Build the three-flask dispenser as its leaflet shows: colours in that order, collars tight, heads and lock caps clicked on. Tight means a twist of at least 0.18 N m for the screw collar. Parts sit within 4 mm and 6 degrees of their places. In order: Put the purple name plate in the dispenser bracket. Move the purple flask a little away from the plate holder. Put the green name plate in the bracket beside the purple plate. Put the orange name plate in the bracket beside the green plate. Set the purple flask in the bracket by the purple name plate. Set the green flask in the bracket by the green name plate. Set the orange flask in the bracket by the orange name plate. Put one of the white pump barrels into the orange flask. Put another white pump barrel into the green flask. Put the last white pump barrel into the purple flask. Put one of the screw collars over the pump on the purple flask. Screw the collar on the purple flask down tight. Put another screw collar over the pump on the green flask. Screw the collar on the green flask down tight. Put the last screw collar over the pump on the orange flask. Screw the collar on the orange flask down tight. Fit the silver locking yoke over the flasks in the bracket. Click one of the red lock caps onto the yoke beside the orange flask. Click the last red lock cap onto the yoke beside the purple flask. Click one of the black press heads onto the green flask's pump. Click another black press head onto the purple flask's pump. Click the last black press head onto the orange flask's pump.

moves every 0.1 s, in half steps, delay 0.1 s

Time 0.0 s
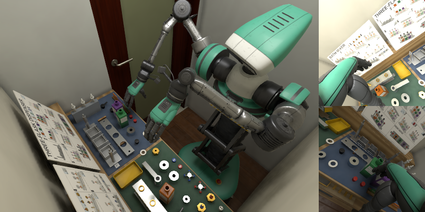C550 R463718447500600500424500435096t515488623i521606624m504606625r487607622l472604602e525615510 L496653355500600501575499566096t515512623i521394624m504394625r487393622l472396602e587636337

hold
R500492500e501508516 L502494501
R500478500e504514538 L502478501e509470504
R501462503499500502500e505512549 L503460504e513446509
R501450503e505504547 L503448504e513436513
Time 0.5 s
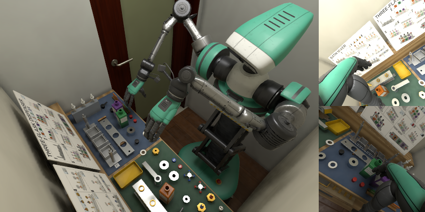C550 R463713446499600500424499435096t515488623i521606624m504606625r487607622l472604602e526617516 L496648354500600501575499566096t515512623i521394624m504394625r487393622l472396602e588630339

R501446503e505496538 L503446504e511440514
R502454501e500492527 L501456498e508450511
R501460498e496488521 L499462497e508452506
R499460497e496486518 L497462496e508450506
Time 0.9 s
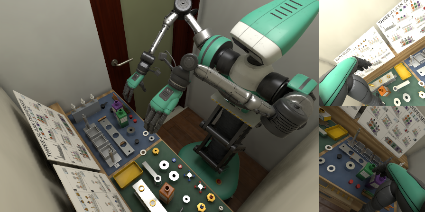C550 R463703447499600500424499435096t515488623i521606624m504606625r487607622l472604602e527615523 L497638355500600501575499566096t515512623i521394624m504394625r487393622l472396602e590618341

R498460499e496486518 L497460496e507450508
R499468502e495488515 L498468499e507456504
R502484501e492496512 L500484500e504470500
R500496500e495504506 Le503488499
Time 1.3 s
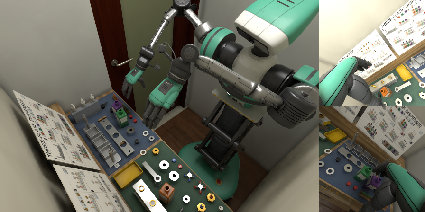C550 R463696447499600500424499435096t515488623i521606624m504606625r487607622l472604602e525612526 L496631355500600501575499566096t515512623i521394624m504394625r487393622l472396602e591609342

R500502500501500498500 L499504497
hold
R499496497
hold
